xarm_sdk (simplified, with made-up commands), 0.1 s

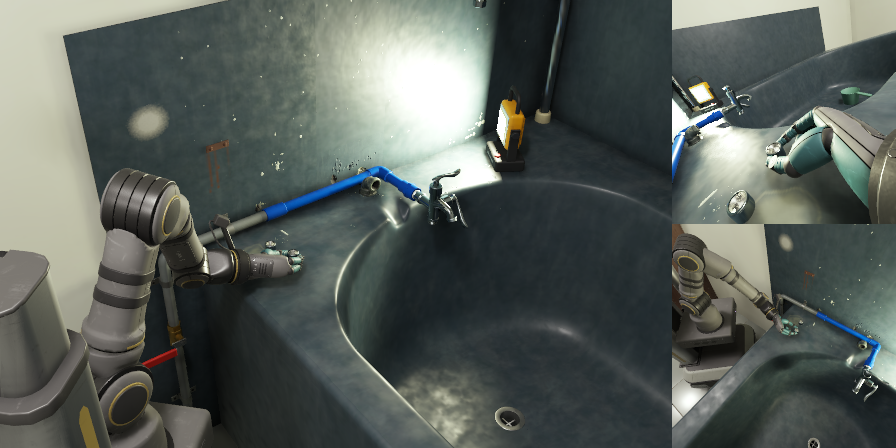R 496 -168 573, 88 -23 -42, -26 -97 0, 9, tips 13 22 104, 13 52 105, 5 37 58. Camera -579 -432 1442, 80 13 -58, 17 -99 0
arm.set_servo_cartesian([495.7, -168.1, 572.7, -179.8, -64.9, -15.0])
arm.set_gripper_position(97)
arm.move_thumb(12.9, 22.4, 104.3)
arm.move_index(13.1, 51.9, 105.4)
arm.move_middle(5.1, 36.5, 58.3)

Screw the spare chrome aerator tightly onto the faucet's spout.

arm.set_servo_cartesian([492.3, -167.6, 601.6, -179.8, -64.9, -15.1])
arm.set_gripper_position(0)
arm.move_thumb(14.8, 37.8, 100.4)
arm.move_index(15.5, 36.9, 100.3)
arm.move_middle(5.1, 36.5, 55.3)
